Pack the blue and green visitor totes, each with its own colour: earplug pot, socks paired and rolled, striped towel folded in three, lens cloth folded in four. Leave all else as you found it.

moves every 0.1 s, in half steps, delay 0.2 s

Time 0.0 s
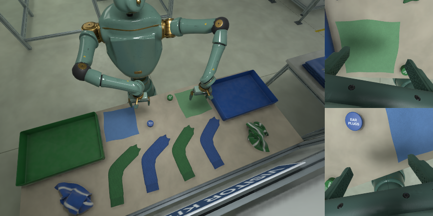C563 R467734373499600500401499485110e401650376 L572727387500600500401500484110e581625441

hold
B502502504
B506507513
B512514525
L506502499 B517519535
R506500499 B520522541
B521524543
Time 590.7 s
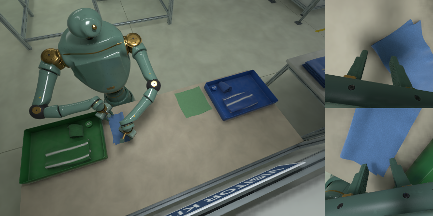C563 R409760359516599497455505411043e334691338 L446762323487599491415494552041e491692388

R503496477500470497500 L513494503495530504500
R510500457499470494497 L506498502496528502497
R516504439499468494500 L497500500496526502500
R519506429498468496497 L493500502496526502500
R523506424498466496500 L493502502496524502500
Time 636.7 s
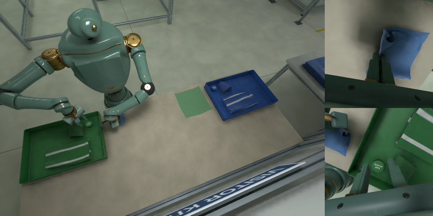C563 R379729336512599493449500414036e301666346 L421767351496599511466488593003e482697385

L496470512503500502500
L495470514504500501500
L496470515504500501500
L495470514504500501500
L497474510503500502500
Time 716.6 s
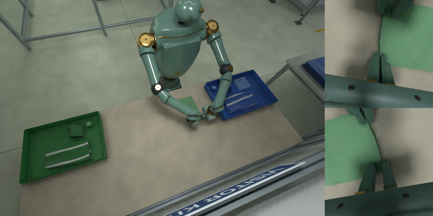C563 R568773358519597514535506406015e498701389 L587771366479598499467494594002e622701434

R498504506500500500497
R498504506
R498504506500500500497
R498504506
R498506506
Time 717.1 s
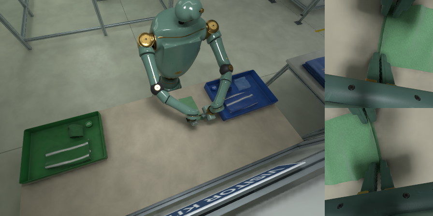C563 R568773359520597513535506406004e497701388 L587771366479598499467494594002e622701434

R498506506
R496506505502500501497
hold
hold
hold
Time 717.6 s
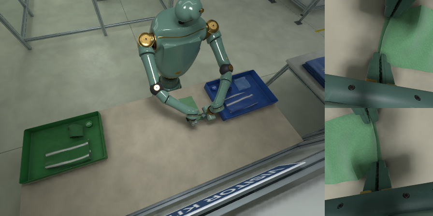C563 R567773360520597514535506406003e496702388 L587771366479598499467494594002e622701434

hold
R498508503500500500504
hold
hold
R498506503
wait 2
R499504502 L500496500
R499502502 L500494500
R499498502 L500490500
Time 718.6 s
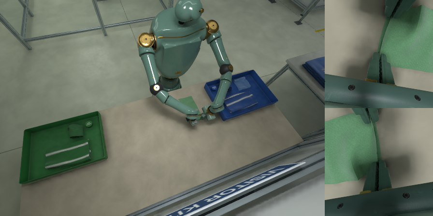C563 R568773360520597514535506406003e496702388 L587771366479598499467494594002e622701434

R499494502 L499488502
R500492500 L499486502
R498490499 L498486503
R498490499 L500488503
L500492503
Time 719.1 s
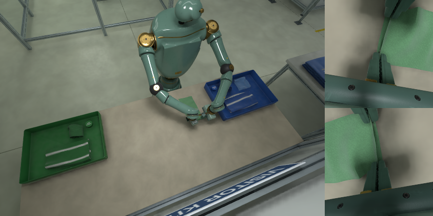C563 R567771360520597514535506406002e496701388 L587769366479598499467494594002e623700434

R502496501
L500498500
hold
hold
R500498500500500500514
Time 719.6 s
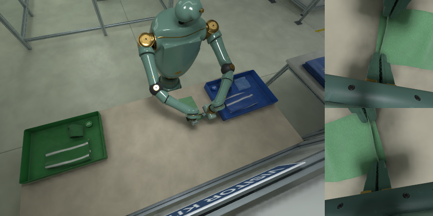C563 R567770360520597514535506406002e495701387 L587767367479598499467494594002e624699434

R500498500500500500505
R500498500500500500495
R499500502500500500497
hold
hold
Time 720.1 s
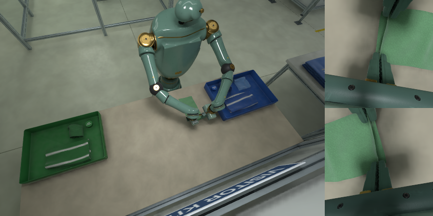C563 R568770360520597514535507406006e496700388 L587767367479598499467494594002e624699434

R500498500500500500497
hold
R500498500500500500511
hold
R499500502500500500509
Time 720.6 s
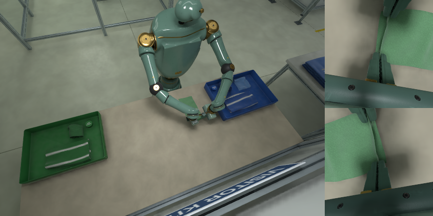C563 R567770360520597514535507406002e496700387 L587767367479598499467494594002e624699434

hold
R500500500500500500510
R500496500 L499498502499500502500
R500494500 L499494502
R496488499498500499500 L499488504498500503500
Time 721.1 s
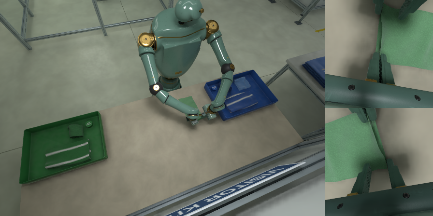C563 R567770360520597514535507406032e496700388 L587767367479598499467494594002e624699434

R494480498 L498482506495500506500
R494472495500500497500 L498480506494500508500
R494470495500500497500 L498478506493498510500
R494476495500500497500 L496478505495498509500
R495482496 L496484505497500508500
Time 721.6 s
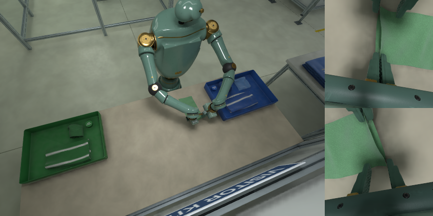C563 R567766359521597514535506406032e493699386 L587764367475597496467495594002e628699436

R497488498 L498490503
hold
hold
hold
R500500503
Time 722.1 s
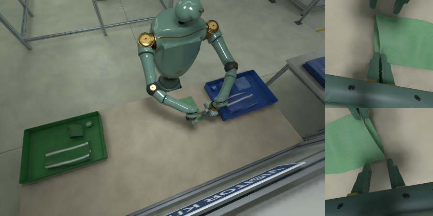C563 R566762358522597514535505406032e491697385 L586761368470595493467496594002e631699439

hold
R503502502
R507504500
R512508501497500500500
R516512502
R518516503497502500500
R516518502
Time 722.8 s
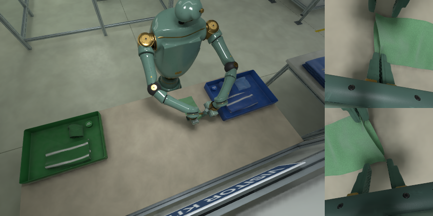C563 R567763358522597513535505406032e493698386 L586761368470595493467496594002e631699439

R507520500
R504522501
R502522501
R499522502
R499516502
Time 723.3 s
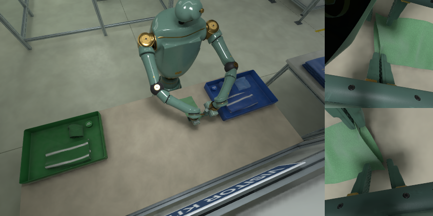C563 R570768358522597512534504406032e497700388 L586761368470595493467496594002e631699439

R500512500
R502506501
hold
R499500502499500502500
hold
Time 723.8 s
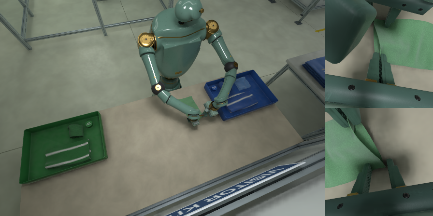C563 R570773358522597512534504406032e499702389 L586761368470595493467496594002e631699439

R500500500500500500497
hold
hold
R499498502500500500496
hold
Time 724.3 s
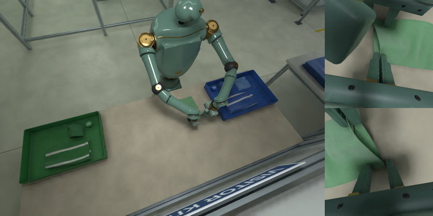C563 R570773358522597512534504406029e499702389 L586761368470595493467496594002e631699439

R499500502500500500496
hold
R500500503500500500496
R499500504
R498500506500500500495
